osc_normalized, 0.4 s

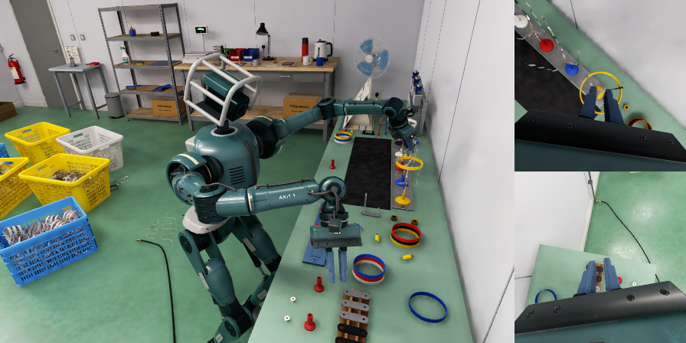R 629 -284 275, 30 -40 -87, -77 -64 3, 15. L 560 540 278, 30 39 -87, 76 -65 -3, 15. Base. Camera 863 -849 887, -56 68 -47, 79 60 -6

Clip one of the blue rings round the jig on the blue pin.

[0.000, 0.000, 0.000, 0.000, 0.000, 0.000, 0.73, 0.000, 0.000, 0.000, 0.000, 0.000, 0.000, 0.72, 0.102, -0.264, -0.300]
